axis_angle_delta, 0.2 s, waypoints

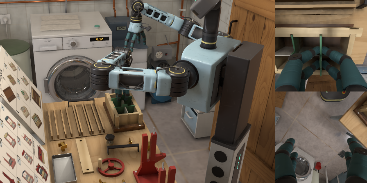R 538 -206 229, 0 0 -100, 0 100 0, 112, tips 19 -66 131, 19 66 131, -19 66 131, -19 -66 131. L 416 89 83, -2 2 -100, 74 -67 -3, 0, tips 19 6 130, 19 -8 131, -19 -7 131, -19 6 131. Base. Camera -449 1347 955, 46 -75 -48, -84 -54 4

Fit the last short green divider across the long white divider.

right position: 0.0 0.0 0.0; rotation: -0.16 -0.99 0.04 0.1
left position: 0.0 0.1 -0.7; thumb: 0.0 -2.1 -1.2; index: 0.0 3.1 -2.1; middle: 0.0 3.2 -2.2; ring: 0.0 -3.0 -2.1
base: 0.0 0.0 0.0
